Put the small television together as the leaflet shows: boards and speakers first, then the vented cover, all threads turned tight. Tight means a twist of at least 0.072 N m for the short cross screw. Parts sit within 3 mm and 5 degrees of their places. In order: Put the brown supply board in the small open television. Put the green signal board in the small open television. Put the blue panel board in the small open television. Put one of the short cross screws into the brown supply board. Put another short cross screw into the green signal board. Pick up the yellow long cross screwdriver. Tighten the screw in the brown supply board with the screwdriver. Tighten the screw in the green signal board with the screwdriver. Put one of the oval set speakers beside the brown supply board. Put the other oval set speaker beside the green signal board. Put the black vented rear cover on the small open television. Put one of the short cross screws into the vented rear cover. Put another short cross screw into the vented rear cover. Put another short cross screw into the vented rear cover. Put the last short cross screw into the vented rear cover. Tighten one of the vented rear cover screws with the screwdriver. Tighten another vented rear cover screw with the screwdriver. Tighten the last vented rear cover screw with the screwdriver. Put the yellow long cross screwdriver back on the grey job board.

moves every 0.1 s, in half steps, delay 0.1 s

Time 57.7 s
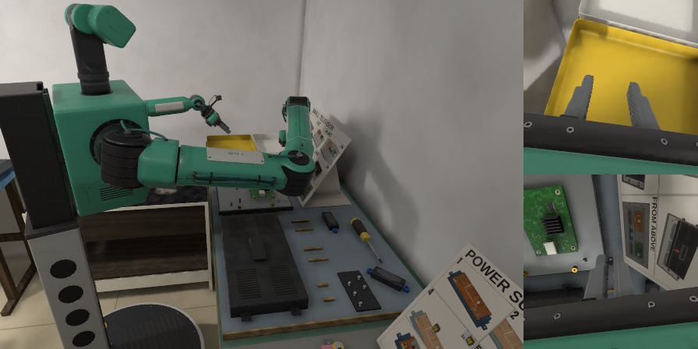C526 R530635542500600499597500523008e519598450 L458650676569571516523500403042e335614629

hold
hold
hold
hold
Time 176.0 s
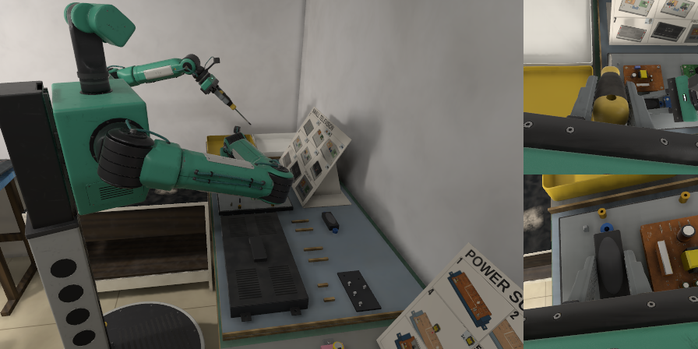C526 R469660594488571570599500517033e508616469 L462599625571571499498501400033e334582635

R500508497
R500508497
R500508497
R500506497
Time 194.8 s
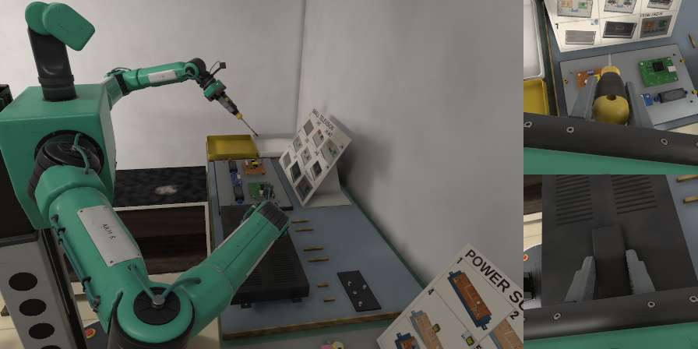C526 R498646452488571569599500517038e463598331 L471599593570571488482501402033e345581624

R489454605e573508574
R486482629
R486492632
R484496631
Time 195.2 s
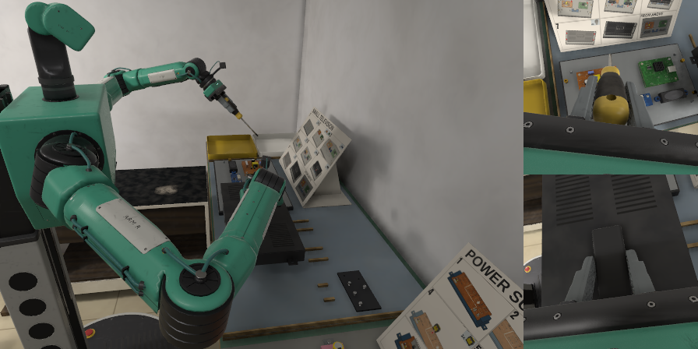C526 R496638474488571569599500517038e476599344 L471599593570571488482501402033e345582624

R484496628
R484496628503498500500e558512623
R486496629
R487496631
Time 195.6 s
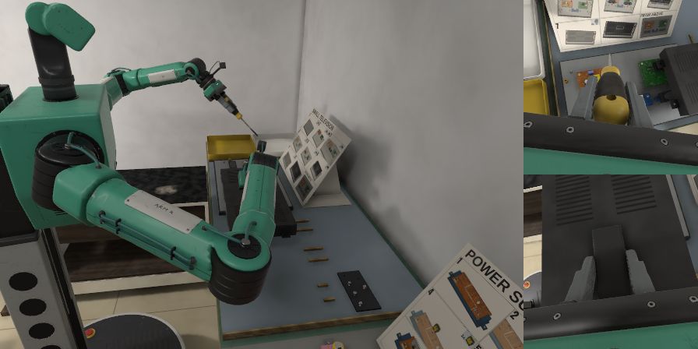C526 R494638501487571569598500518038e489603368 L471599593570571488482501402033e345582624

R486498629
R486498629
R487496628
R487496628e506494634
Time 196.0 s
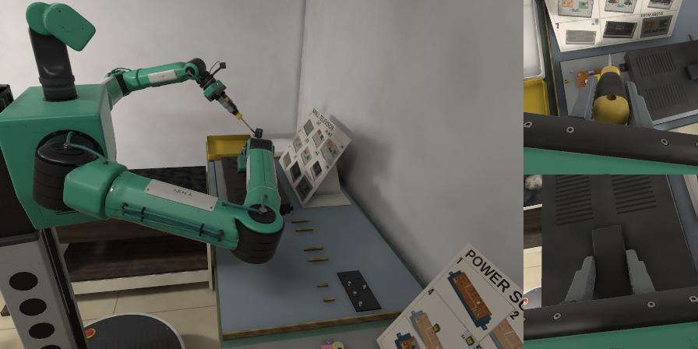C526 R491638529487571569598500518038e496605395 L471599593570571488482501402033e345582624

R487496628e497492632
R486496626
R488500621
R492520594
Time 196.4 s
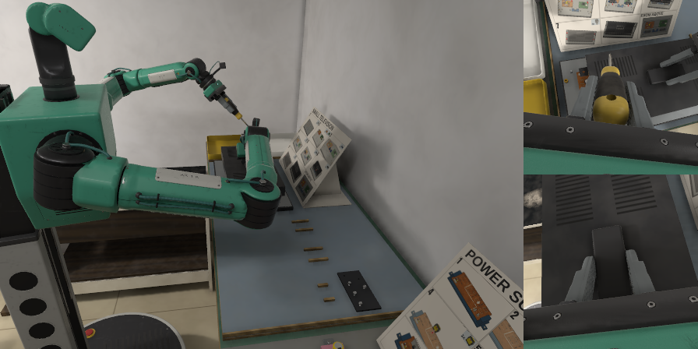C526 R488638557487571569598500518038e496603422 L471599593570571488482501402033e345582624

R495542558
R498548523
R500538503
R501522496500500500500
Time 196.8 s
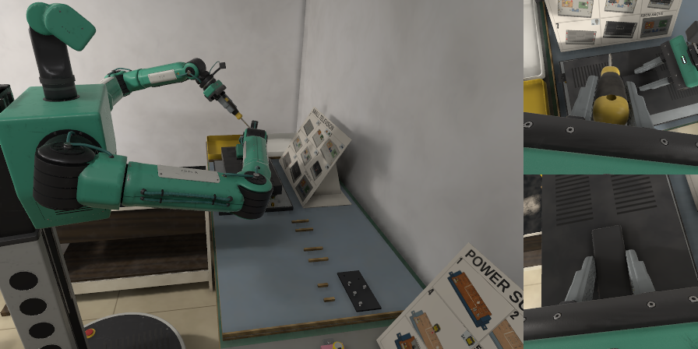C526 R487646568488571570598500518038e492607437 L471599593570571488482501402033e345582624

hold
hold
hold
hold
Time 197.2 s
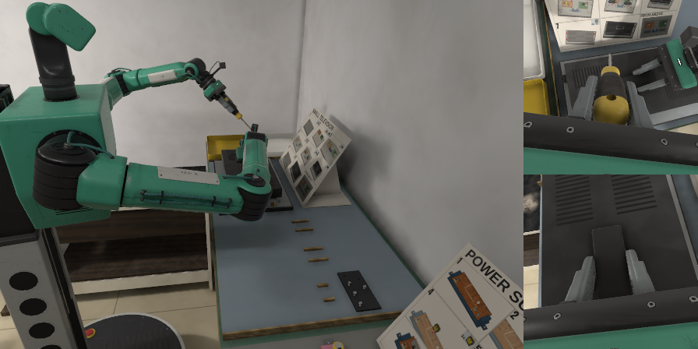C526 R488648568487571569598500518038e491609437 L471599593570571488482501402033e345582624

hold
R500496494
R501496493
hold
hold
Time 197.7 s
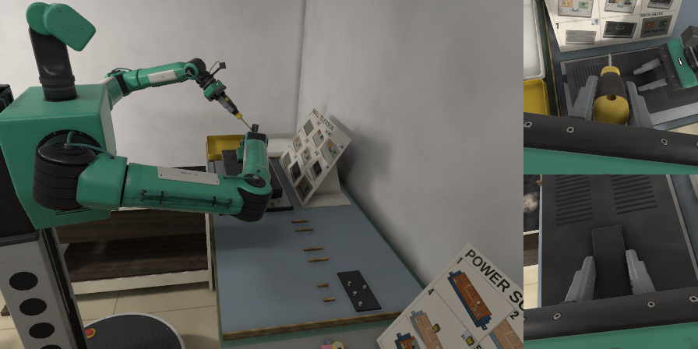C526 R488648568487571569598500518038e491609437 L471599593570571488482501402033e345582624

hold
R497498497
R497502497
R497506497500502500500
R498506496
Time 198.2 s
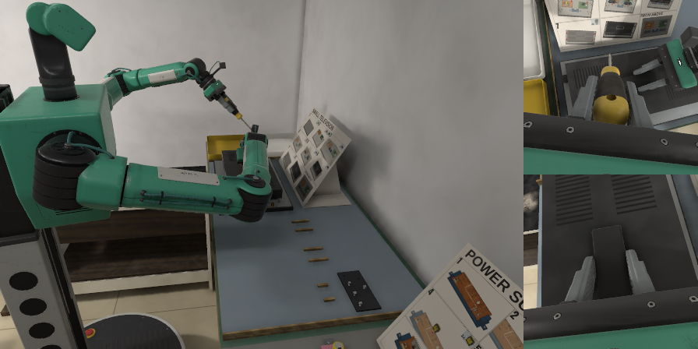C526 R488649568487571569598500518038e491609437 L471599593570571488482501402033e345582624

R498506496
R498506496
R499506499
R499506499
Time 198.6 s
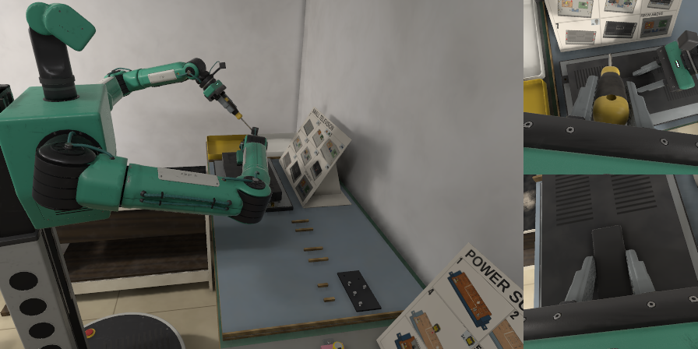C526 R488651568488571569599500517038e491610436 L471599593570571488482501402033e345582624

R500506497
R498506496
R498506496
R498506496
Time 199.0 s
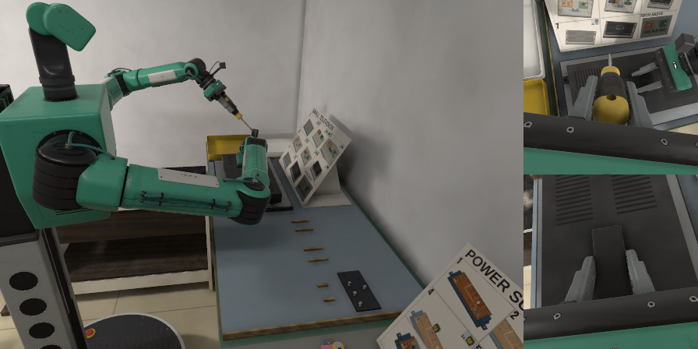C526 R488654568488571569599500517038e490611437 L471599593570571488482501402033e345582624

R498504496
hold
hold
R499502499500500500510
hold
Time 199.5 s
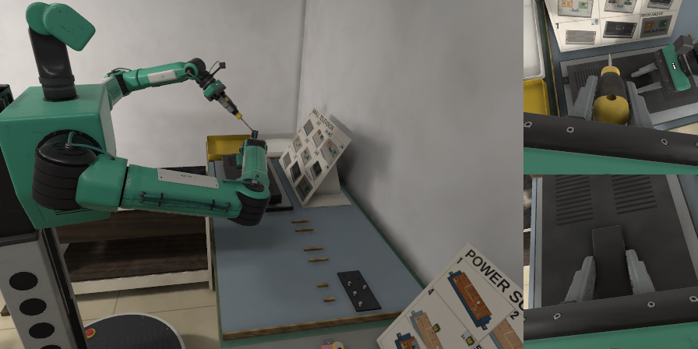C526 R488654568488571569599500517038e490612437 L471599593570571488482501402033e345582624

hold
hold
R498496496
R500476494
R505456483499500499500
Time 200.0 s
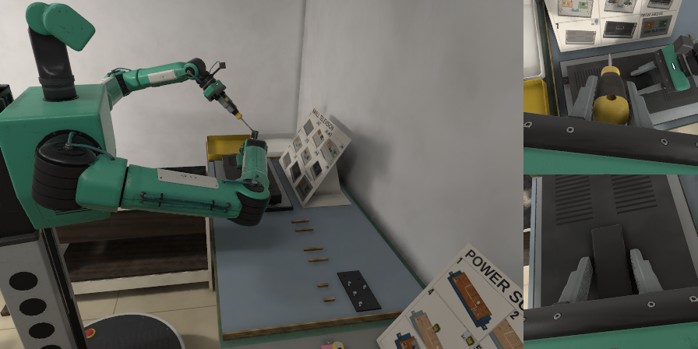C526 R488655568488571569599500517048e490612437 L471599593570571488482501402033e345582624

R524462448493500499497
R544482409487500499496
R558496385483500498500
R561498379481500496500
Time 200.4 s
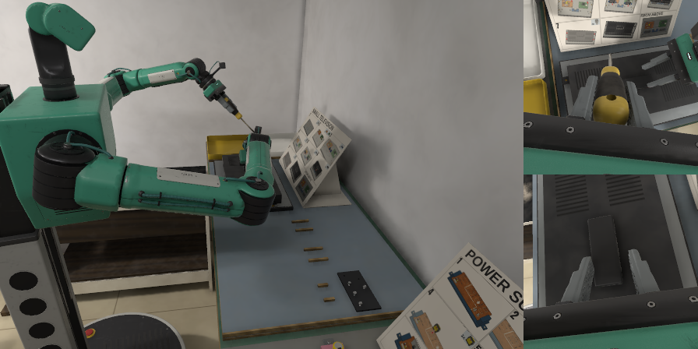C526 R493649558489574566599500517044e494607429 L471599593570570488482501402033e345582624

R560500378481500496500
R558502376480500498495
R560502378480500498500
R561500376480498498500
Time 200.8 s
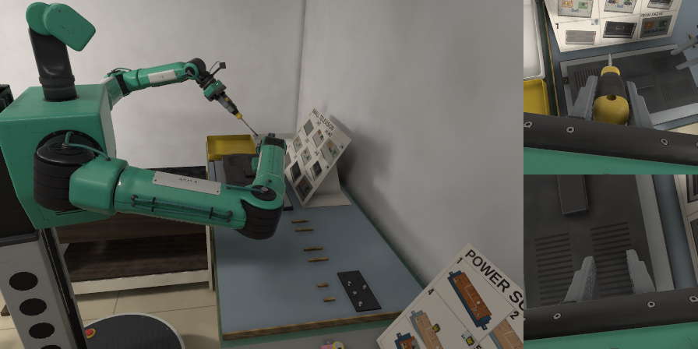C526 R505649533491583555599500517039e497603410 L471599593570571488482501402033e345582624

R562502375479498496500
R562502375480500495496e499472434
R560500378481500496500e495474432
R561498376480500498497e494474439
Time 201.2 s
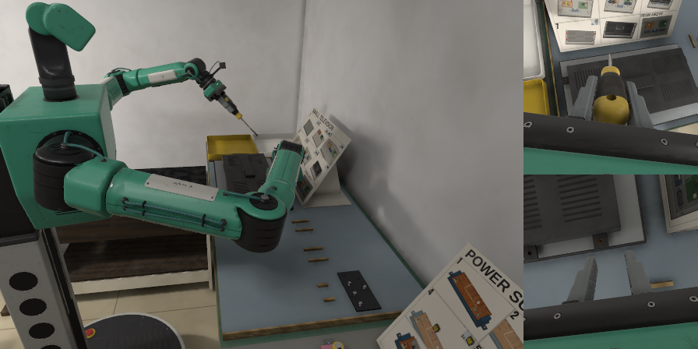C526 R518650508493590543599500517035e498598394 L471599593570571488482501402033e345582624

R560502375480500498500
R561500376481500496500
R561500376480500495500
R561500376479500496496
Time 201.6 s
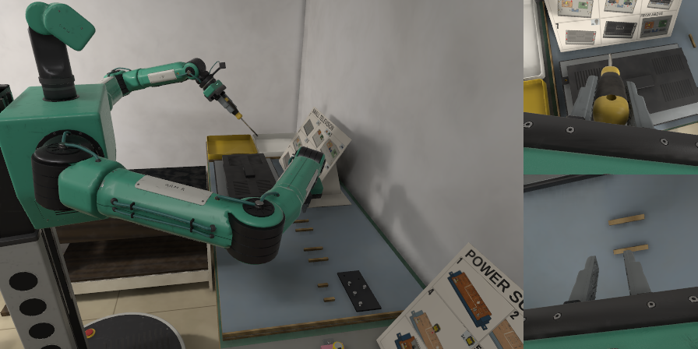C526 R531650482494595531599500517032e495593380 L471599593570571488482501402033e345582624

R561500376480500498500
R561500376480500498497
R561500376480500495500
R560500378480500495500
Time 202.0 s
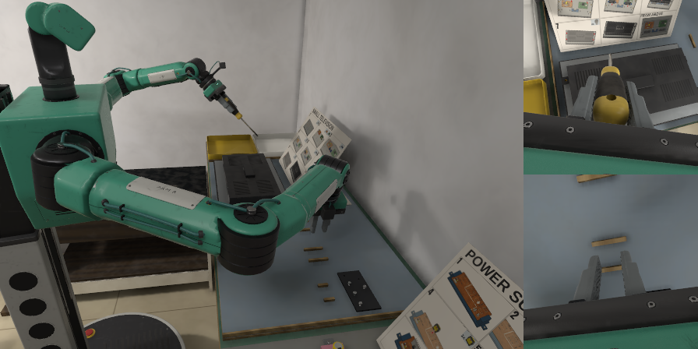C526 R544650457496598518599501517025e493590371 L471599593570571488482501402033e345582624

R560498378481500496500e494484480
R556502385481500496500e494482483
R541528412486500498500e498502496
R524552448491500497497
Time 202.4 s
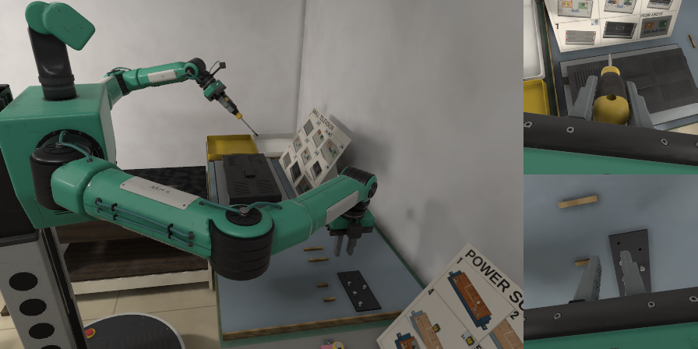C526 R556650432499600504599500517025e490587365 L471599593570571488482501402033e345582624

R509554478496500499500
R501544493
R499520499
R497506500
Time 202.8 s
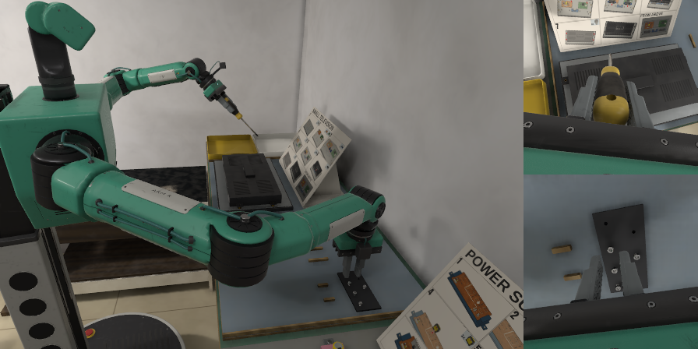C526 R560661425499600500598501517022e490591365 L471599593570571488482501402033e345581624

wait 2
R499498499
hold
R497498500
hold
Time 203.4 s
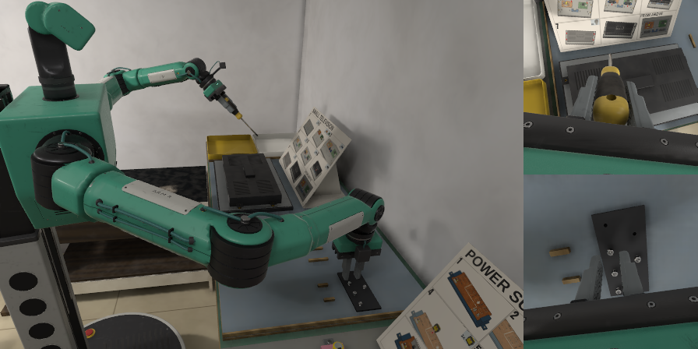C526 R560662425499600500599500517022e490591365 L471599593570571488482501402033e345581624

R497498500
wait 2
R499512499
R499526499
R499530499499500499500
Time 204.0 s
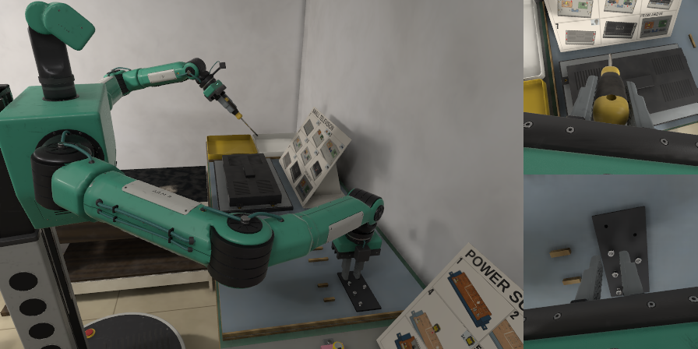C526 R560662425500600500599500517022e490591365 L471599593570571488482501402033e345581624

R499524499
R499512499
hold
hold
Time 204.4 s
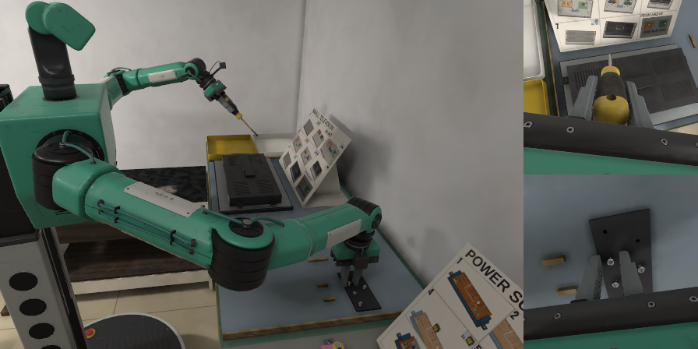C526 R560668425500600499599500517022e490594366 L471599593570571488482501402033e345581624

R497498500500500500478
hold
hold
hold
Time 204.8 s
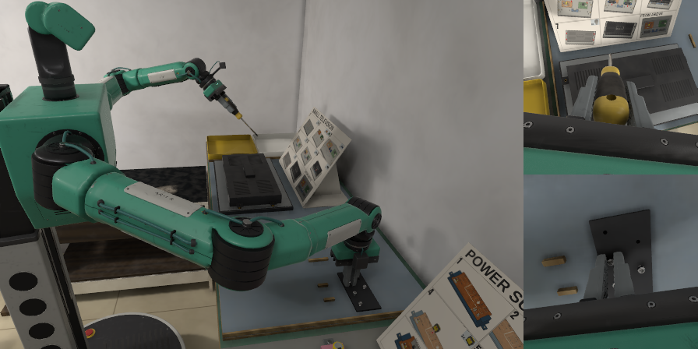C526 R560668425500600499599500517008e490594366 L471599593570571488482501402033e345581624

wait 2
R499474499
R499446499
R494412503
R484398515
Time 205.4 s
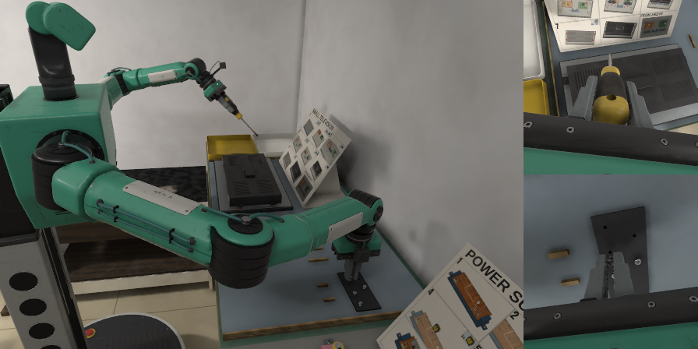C526 R560661425500600499598500517008e490592365 L471599593570571488482501402033e345581624

R459412544
R433444572500498500500
R415474591e511486521
R411490598501498501500
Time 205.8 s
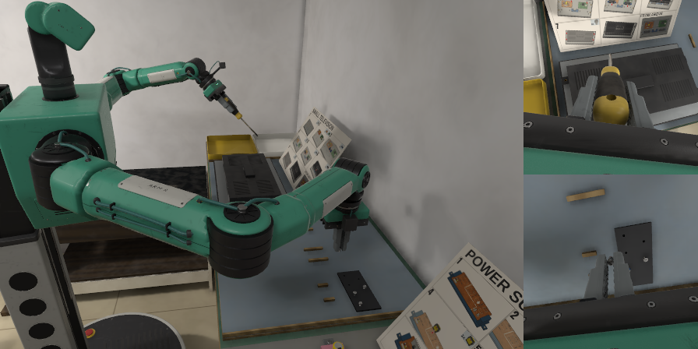C526 R550645436501600499598499518008e490585365 L471599593570571488482501402033e345581624

R410498599
R410500599501498501500
R408500598
R408498598501498501500
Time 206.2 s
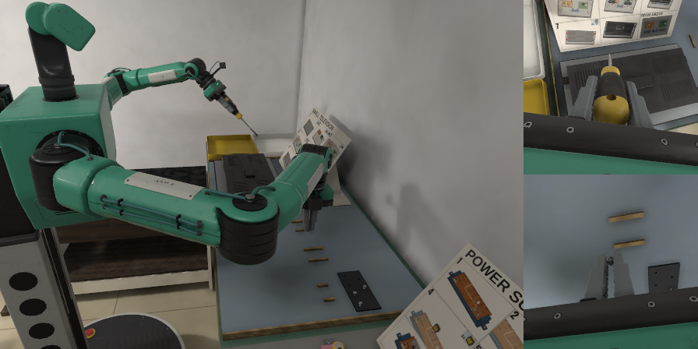C526 R532645457500600500598500519008e493585371 L471599593570571488482501402033e345582624

R410498599e521498569
R411500598501498501500
R411498598
R410498596501498501500
